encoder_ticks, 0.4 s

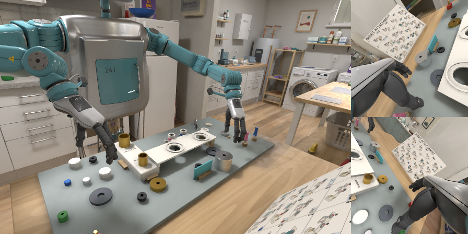R joints 80 70 -83 119 58 -56 42, 479 -282 167, 2 0 -100, 97 26 2, 96, tips 15 -12 123, 24 105 124, 6 106 125. L joints 65 39 -65 78 66 -52 1, 597 207 92, 1 0 -100, -83 55 -1, 72, tips 15 -3 124, 24 -90 126, 7 -90 125. Torso joints 373. Base. Camera 898 -439 436, -63 67 -39, 71 70 5
2953,2846,1104,3403,2703,1414,2528,96,15,-12,123,24,105,124,6,106,125,2783,2496,1307,2941,2800,1452,2059,72,15,-3,124,24,-90,126,7,-90,125,373,0,0,2048

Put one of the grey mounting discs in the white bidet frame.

2953,2846,1104,3403,2703,1413,2528,96,15,-12,123,23,106,124,6,106,125,2804,2481,1323,2922,2948,1405,1814,72,15,-3,124,24,-91,126,7,-91,125,373,0,0,2048
